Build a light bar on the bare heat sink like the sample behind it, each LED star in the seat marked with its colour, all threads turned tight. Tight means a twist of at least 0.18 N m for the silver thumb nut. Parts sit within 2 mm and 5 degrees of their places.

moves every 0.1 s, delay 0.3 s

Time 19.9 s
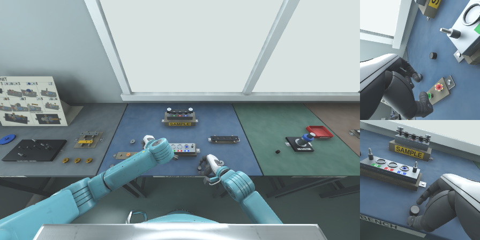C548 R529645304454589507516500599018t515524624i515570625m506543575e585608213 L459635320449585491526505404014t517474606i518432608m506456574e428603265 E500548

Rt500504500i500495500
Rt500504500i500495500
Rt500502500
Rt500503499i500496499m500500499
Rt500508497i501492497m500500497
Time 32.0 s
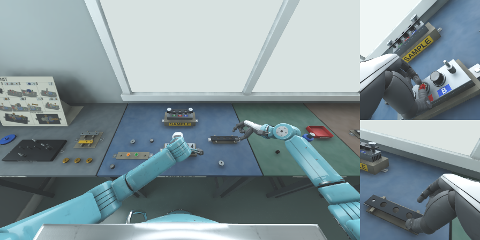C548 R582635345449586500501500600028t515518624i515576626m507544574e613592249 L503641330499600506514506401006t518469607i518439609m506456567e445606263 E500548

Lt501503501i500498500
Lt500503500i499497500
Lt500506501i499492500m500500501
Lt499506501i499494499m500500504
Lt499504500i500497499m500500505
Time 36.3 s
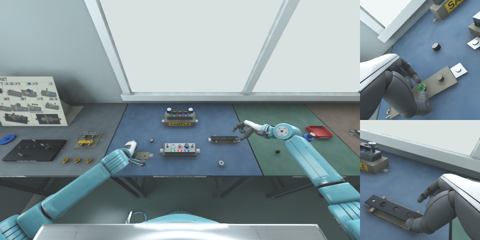C548 R582635345449586500501500600028t515518624i515576626m507544574e613592249 L445648321499600506518506402009t517471606i518437608m506457574e400598241 E500548

Lt500499498i500502498m500500498
L500499500i500502498m500500497
L501492500t500496499i500503499m500500497
L505484501t500497500m500500497
L520481504m500500497
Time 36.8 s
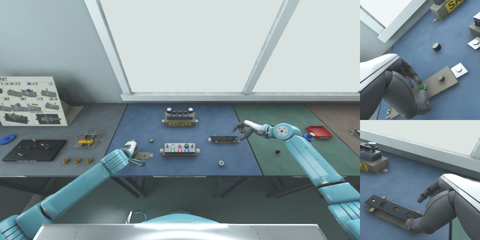C548 R582635345449586500501500600028t515518624i515576626m507544574e613592249 L445648321499600506518506402007t518471606i518440607m506457574e399598241 E500548

L535482507m500500497
L545484508500501500500i501504498m500500497e531513524
L548485508500502500500
L548485509m500500497
L548485509
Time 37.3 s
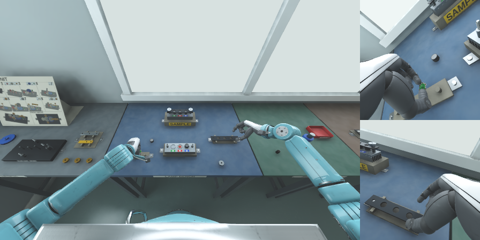C548 R582635345449586500501500600028t515518624i515576626m507544574e613592249 L453641323499600506518506402005t518469606i518439608m507456569e405601245 E500548

L548487509500501500500
L546490508
L537496507500501499500e529499516
L526502505
L513504502500501500500
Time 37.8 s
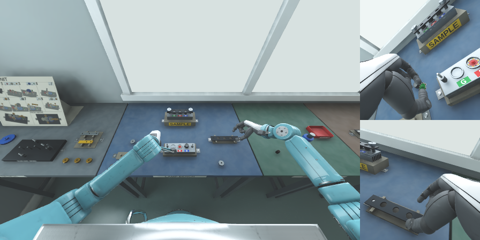C548 R582635345449586500501500600028t515518624i515576626m507544574e613592249 L481632328499600506515506401005t518468607i518439608m507456565e430606260 E500548

L504502500
hold
L500500500
L501501500
L504505500
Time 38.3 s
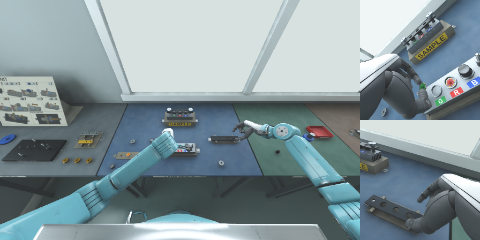C548 R582635345449586500501500600028t515518624i515576626m507544574e613592249 L491633330499600506514506401005t518468607i518439608m507456565e436605263 E500548

L507511500
L507515500
L504516500
L501513500
L500509500
L499505500
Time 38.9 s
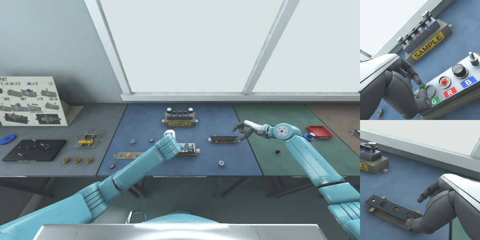C548 R582635345449586500501500600028t515518624i515576626m507544574e613592249 L493637330499600506514506401005t518468607i518439608m507456565e437606262 E500548

hold
hold
Lt499499499i500502499
Lt499500500i500501500
Lt500501500i500499500
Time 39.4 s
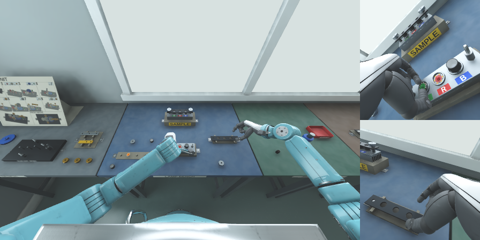C548 R582635345449586500501500600028t515518624i515576626m507544574e613592249 L493641330499600506514506401005t518468606i518439608m507456565e437606261 E500548

Lt500502500i500498500
Lt500503501i500497500
Lt500504501i500496500
Lt500506501i500495500m500500503
Lt499506500i499496499m500500506
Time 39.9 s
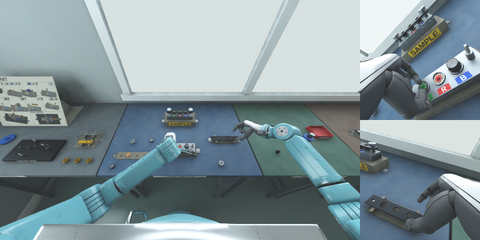C548 R582635345449586500501500600028t515518624i515576626m507544574e613592249 L493641330499600506514506401006t518469606i518438608m507456565e437606261 E500548

Lt499505500i499498500m500500506
Lt499500500m500500506
L500494500t500498500
L500484500
L493479501500498497500
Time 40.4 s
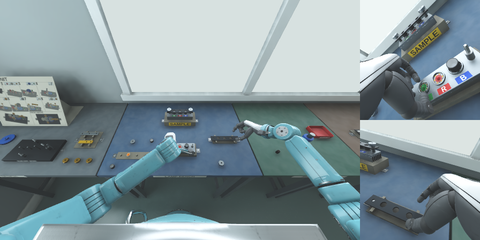C548 R582635345449586500501500600028t515518624i515576626m507544574e613592249 L493641330499600506514506401016t517476606i517433608m507457570e437606261 E500548

L479481504501496492500
L464489506501494488500e467500489
L455498507501492485500m500500501e459499481
L452505507502491483500e458498474
L452507507503491482500
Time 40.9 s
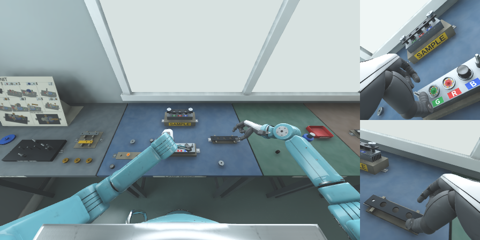C548 R581635345448586500501500600028t515518624i515576626m507544574e613592249 L490634330504600507517506402014t517474607i517433608m507457574e434606260 E500548

L452507507504491483500
L452507507504491483500
L458506506504491486500
L468505504503493490500
L482503503502496494500
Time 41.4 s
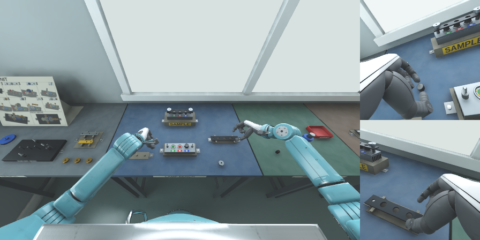C548 R582635345448586500501500600028t515518624i515576626m507544574e613592249 L463635335535592515535502406014t517474606i517433608m507457574e410604245 E500548

L492502502
hold
L500500499500500500500
hold
hold
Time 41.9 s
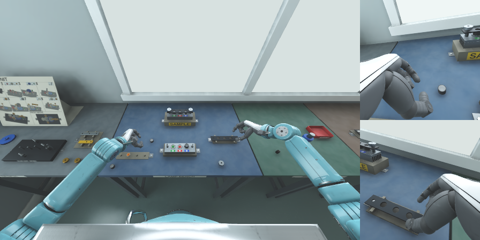C548 R582635345448586500501500600028t515518624i515576626m507544574e613592249 L452637337546586522543500410014t517474606i517433608m507457574e405602240 E500548

Lt500501501i499499502
Lt501506508i498491510
Lt501519517i498477517
Lt500530516i499469513
Lt498531509i501475506
Lt499521501i501488500
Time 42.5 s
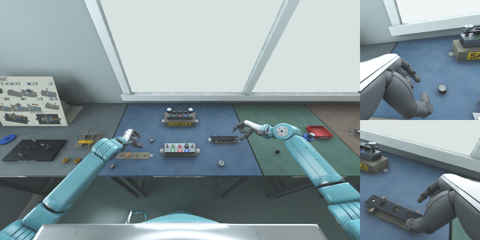C548 R582635345449586500501500600028t515518624i515576626m507544574e613592249 L452637337546586522543500410025t518480615i515422619m507457574e405602239 E500548

Lt498510499i500493499
Lt499504499
hold
hold
hold
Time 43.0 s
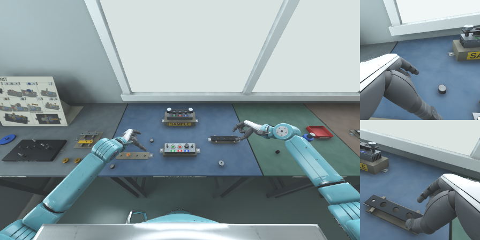C548 R582635345449586500501500600028t515518624i515576626m507544574e613592249 L452637337546586522543500410071t516512623i515395624m507457574e405602239 E500548

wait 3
L504503503t500496501i500508502
L508506506t500490502i500514502
L511507508t500487501i500517501
L510506508t500487501i500512500
L510506507i500511500
L509507507i500512500
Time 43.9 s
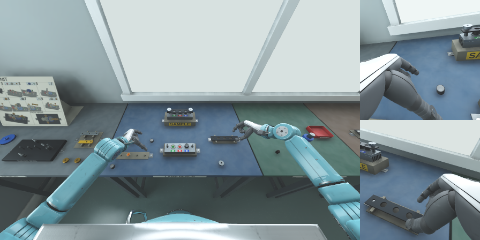C548 R582635345449586500501500600028t515518624i515576626m507544574e613592249 L454638338546586522543500410065t516509624i515402625m507457574e407603241 E500548

L509507506t499498498i500512500
L508507505t499493499i500512500
L507508504t500491499i500505500e505502504
L505508503t500490500i500504500e504501504
L504507503t500489500i500502500e504501502
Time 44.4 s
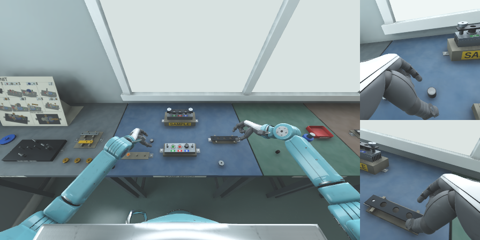C548 R582635345449586500501500600028t515518624i515576626m507544574e613592249 L459642342546586522543500410040t515495625i515424625m507457574e413605244 E500548

L504506502t500489500e505501501
Lt500498499i500505499m500500499e503501500
Lt500499500i500501500m499500500
L500501500
Lt500496500i500503500m500500499
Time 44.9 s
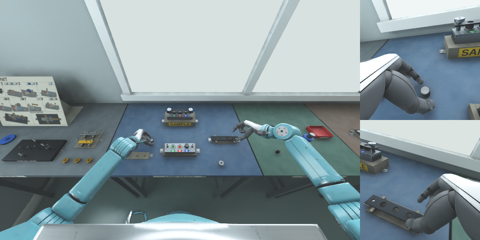C548 R582635345449586500501500600028t515518624i515576626m507544574e613592249 L462645343546586522543500410023t515481624i515429625m507457574e415606246 E500548

L500500500t500498500i500502500m500499500
Lt500495500i500505500
Lt500496500i500504500m500500501
Lt500496500i500505500
Lt500496500i500505500
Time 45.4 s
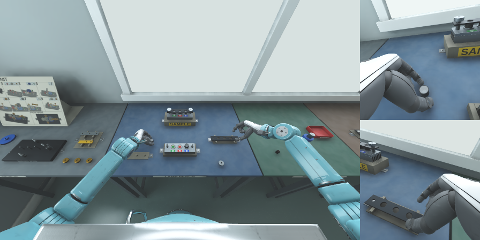C548 R582636345449586500501500600028t515518624i515576626m507544574e613592249 L462646343546586522543500410019t515479624i516433625m506457573e416606246 E500548

Lt500496500i500505500
Lt500496500i500505500
Lt500495500i501505500
Lt500497499i500503499
Lt500493498i501507497m500500497
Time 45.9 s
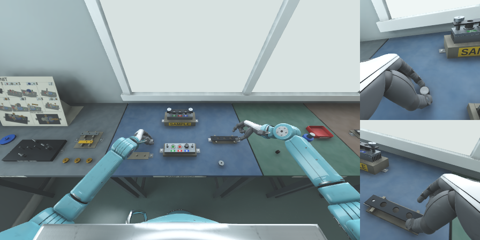C548 R582636345449586500501500600028t515518624i515576626m507544574e613592249 L462646343546586522543500410010t515473624i516439626m506457574e416606246 E500548

L500499499t500493498i501508497
L501490499t500491498i501508497m500500497
L505480498500502500500t501491498i501508498m500500497
L520474493500506500500m500500497
L535471487500511500500m500500497
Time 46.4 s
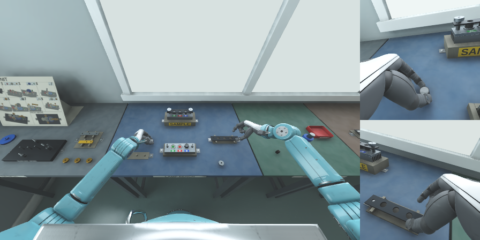C548 R582636345449586500501500600028t515518624i515576626m507544574e613592249 L462646343546586522543500410008t515472624i516441625m506456572e416606246 E500548

L543470485500514500500
L544472484500515500500m500500497e505498515
L547480483500515500500e509499515
L547489483500515500500
L538496486500512499500m500500497
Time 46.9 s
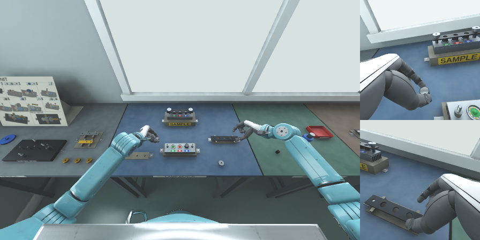C548 R582636345449586500501500600028t515518624i515576626m507544574e613592249 L475632338548586515530500405008t515472624i516441626m506456569e416606249 E500548

L526500491500509499500
L513501495
L505501498m500499498
hold
hold
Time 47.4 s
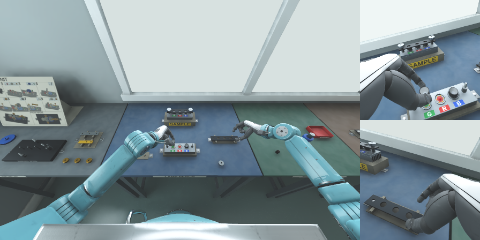C548 R582636345449586500501500600028t515518624i515576626m507544574e613592249 L496627330551586504507500400008t515472624i516441626m506456565e422606254 E500548

L509504501
L517509502
L516516502
L509521501500501500500
L504519500
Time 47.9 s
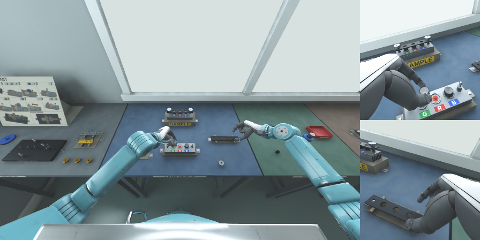C548 R582635345449586500501500600028t515518624i515576626m507544574e613592249 L499628330551586503506500400008t515472624i516441626m507455563e424606254 E500548

L501513500500500500500
L500506500
hold
hold
Lt501494499i501506498
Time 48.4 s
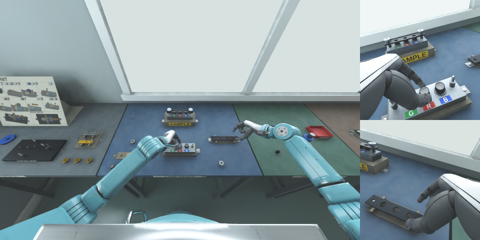C548 R582635345449586500501500600028t515518624i515576626m507544574e613592249 L503636330551586503505500400008t515472624i516441626m507455563e428608253 E500548

Lt500498500i500502500
Lt500501500i500499500
Lt500501500i500499500
Lt500502500i500498500
Lt500502500i500497500
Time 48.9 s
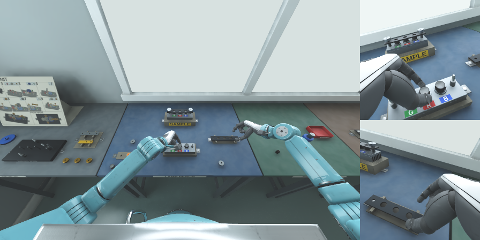C548 R582636345449586500501500600028t515518624i515576626m507544574e613592249 L503636330551586503505500400009t515472625i516440626m507455563e428608253 E500548

Lt500504500i500494500m500500502
Lt500503500i500493500m500499504
Lt500501500m500501506
Lt500498500i499498500m500503506
L500498500m500501506
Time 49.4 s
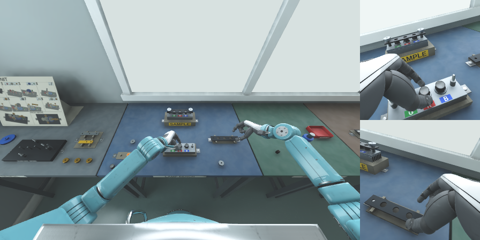C548 R582636345449586500501500600028t515518624i515576626m507544574e613592249 L503637330551586503505500400015t515476625i516436626m507455564e428608253 E500548

L500490500m500500505
L497481500
L485478495500498500500
L470481489500495501500m500500501e476497491
L457489484500493501500
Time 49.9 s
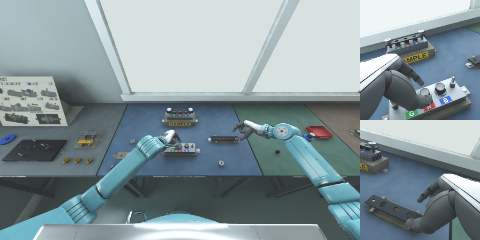C548 R582636345449586500501500600028t515518624i515576626m507544574e613592249 L503632330551586503505500400015t515475625i515432626m507456573e428607254 E500548

L449497482499493501500
L447503481499493501500
L447506481500492501500
L448507481500492501500
L448507481499492501500
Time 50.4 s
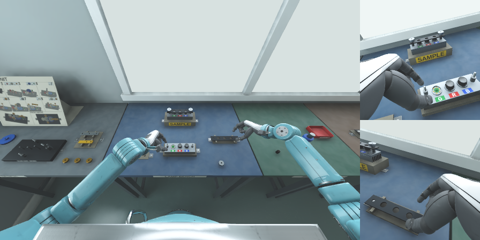C548 R582635345448586500501500600028t515518624i515576626m507544574e613592249 L480628323549587508517500401015t515475625i515432626m507456574e411604243 E500548

L447507482499492501500e464474467
L447507482500492501500
L448506481500493501500
L448507481499492502500
L447507482499492502500
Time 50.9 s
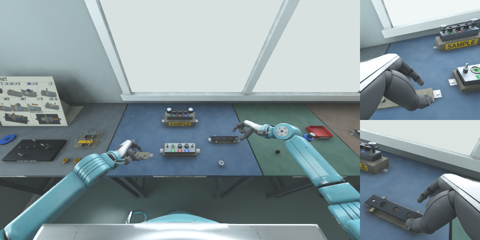C548 R582635345448586500501500600028t515518624i515576626m507544574e613592249 L454631314546587515530500405015t515475625i515432626m507456574e396596227 E500548

L447507482500492501500
L448507481500492501500
L451507482499493501500
L461505486499494501500e495479484
L473503491500496501500e497485489
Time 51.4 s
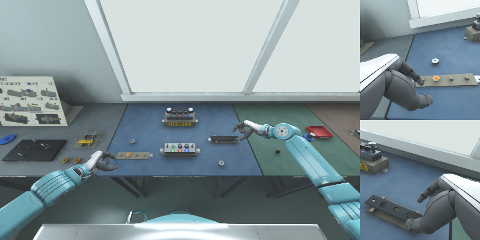C548 R582635345448586500501500600028t515518624i515576626m507544574e613592249 L426634304543588521543500410015t515475625i515432626m507456574e383578210 E500548

L486502495500498501500
hold
hold
hold
L506506506t500502500i500498500
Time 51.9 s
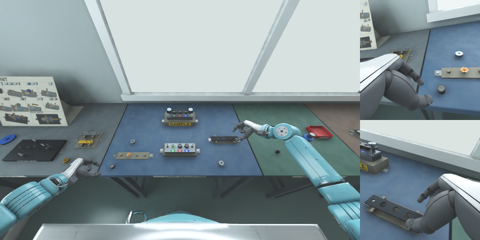C548 R582636345449586500501500600028t515518624i515576626m507544574e613592249 L410636299540589523550500413015t515475625i515432626m507456574e380568202 E500548

L512512511500499500500
L516516515
L518518516
L513516512
L508512506
L504507501
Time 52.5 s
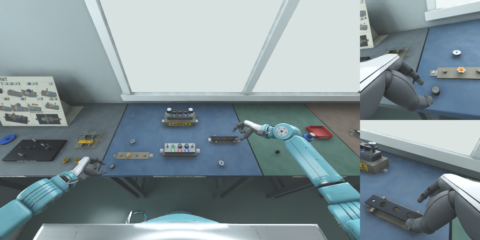C548 R582636345449586500501500600028t515518624i515576626m507544574e613592249 L416641304540589523551500414018t515476625i515430626m507456574e384579207 E500548

hold
hold
hold
Lt500494500i500507500
L499500500
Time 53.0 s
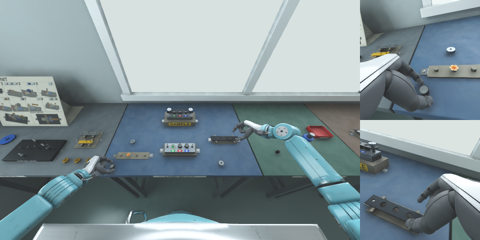C548 R582636345449586500501500600028t515518624i515576626m507544574e613592249 L419646306540589523551500414018t515476625i515430626m507456574e387582208 E500548

Lt500494500i501507500
Lt500495500i501507500
Lt500496500i501507500
Lt500498499i500504499
L500500500t500494498i501507497m500500499
Lt500491497i501508496m500500497
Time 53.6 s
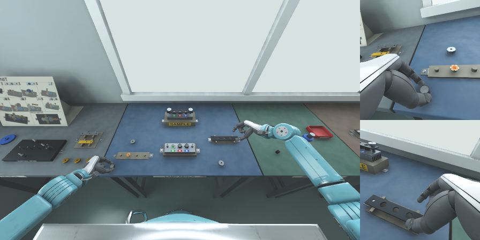C548 R582636345449586500501500600028t515518624i515576626m507544574e613592249 L419646306540589523551500414008t515470625i516438626m507456574e387582208 E500548

L501495501i501507497
L503486501t501490498i501508498m500500497
L513482504500503500500t501491498m500500497
L530484511500506500500m500500497
L542486516500508500500e503514527
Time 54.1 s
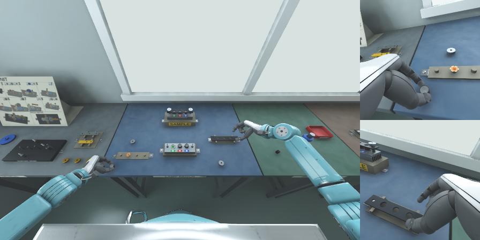C548 R582636345449586500501500600028t515518624i515576626m507544574e613592249 L419643306540589523551500414007t515470624i515439625m507456571e386581208 E500548

L548487518500510500500i502509497m500500497
L549488518500510500500
L549489517500510500500
L549489517500510500500m500500497
L549488518500510500500
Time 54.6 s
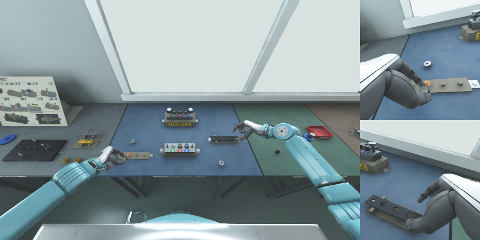C548 R582635345449586500501500600028t515518624i515576626m507544574e613592249 L438636313542589518539500408007t515470624i516439626m507456567e387586218 E500548

L549488518500510499500
L549488518500510499500m500499498
L549489517500510500500
L549489517500509500500
L543492515500508500500e527505533
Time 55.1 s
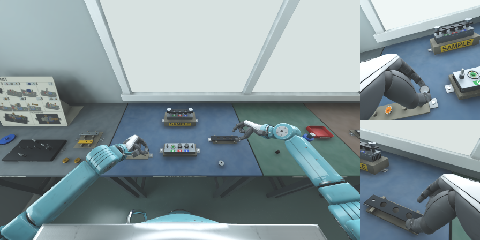C548 R582635345449586500501500600028t515518624i515576626m507544574e613592249 L464630322545589510522500402007t515470624i516439626m507456564e399598236 E500548

L534497512500507500500
L522501508500505499500
L510501504
hold
hold
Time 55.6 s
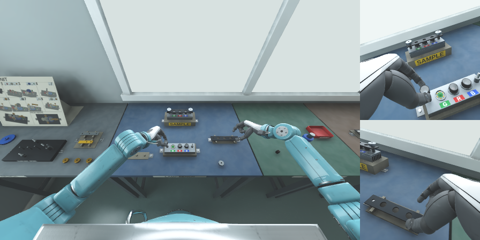C548 R582636345449586500501500600028t515518624i515576626m507544574e613592249 L487627329545589503507500400007t515470624i516439626m507455563e414603253 E500548

hold
hold
R491505500 L509505500
R482510501 L517511500
R476516501 L515517500
R476517501 L508521500
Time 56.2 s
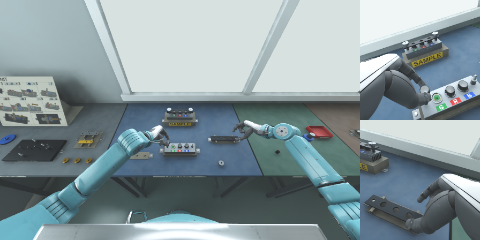C548 R581636345449586500501500600028t515518624i515576626m507544574e613592249 L488627330546589503506500400007t515470624i516439626m507455563e416603255 E500548

R480516500 L503518499
R489512500 L500512500t502492498i500509498
R496507499 L500506500
hold
R500500500
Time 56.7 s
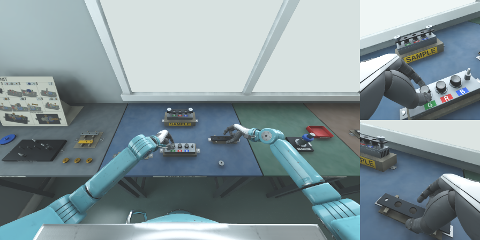C548 R570644346449586500501500600028t515518624i515576626m507544574e607596250 L494636330546589502506500400007t515470624i516439626m507455563e421606253 E500548

hold
Rt500504500i500496500 Lt500493498i501507498
Rt500506500i500494500 Lt500498499i500502499
Rt500506500i500493500 Lt500501500i500499500
Rt500505500i500493500 Lt500501500i500499500
Rt500504500i500493500 Lt500502500i500498500
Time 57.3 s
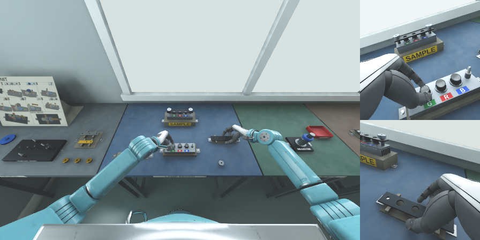C548 R570645346449586500501500600027t515518624i515575626m507544574e606597250 L494637330546589503506500400007t516470624i515439626m507455563e421606253 E500548

Rt500504500i500493499 Lt500502500i499497500
Rt500501500i500497499 Lt500505500i499493500m500500502
Rt500505499i500494498m500500499 Li500494500
Rt501509498i501491498m500500497 Lt499501500i500497499m500501507
Rt501510498i501490498 Lm500503506
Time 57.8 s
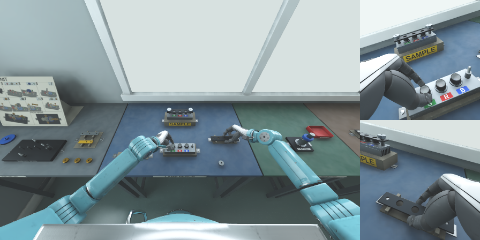C548 R570645346449586500501500600016t515524625i515566626m507544574e606597250 L494637330546589503506500400012t516473624i515436626m507455563e421606253 E500548

R500498500t501510498m500500497 L500499500m499501508
R499491500m500500497 L500492500m499501504
R495484499i502490497m500500497 L498484501500500501500
R481482495m500500497 L489479502500500503500m500499502
R466484491 L478480503500499505500m500499502
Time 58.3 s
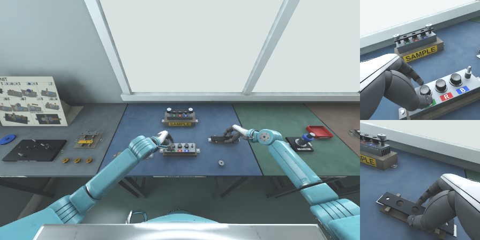C548 R570644346449586500501500600015t515525625i515565626m507544571e606597250 L494637330546589503506500400015t515475624i515432625m507457570e421606253 E500548

R456485489500499500500m500500497 L465490505500498507500
R453486488 L455500507499498510500e473488503
R452487488 L452505507499498511500e472486502
R453487488m500500497 L451505508499498511500
R453487487 L451505508499498511500
